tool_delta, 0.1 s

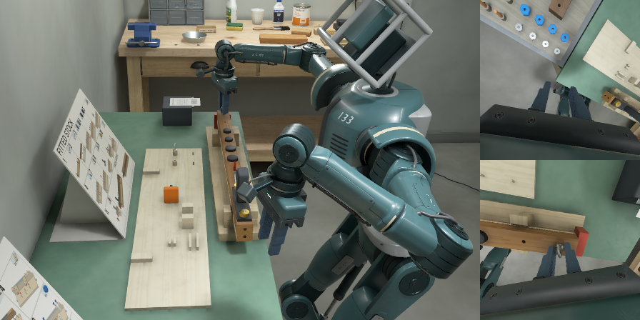R -34 751 1811, 0 100 0, -46 0 89, 18. L 75 620 855, -14 99 5, -38 -10 92, 36. Base. Camera 1733, 1 47 88, 100 -3 0

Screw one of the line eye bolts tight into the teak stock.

R500499500500500455516 L500500500 B500500500
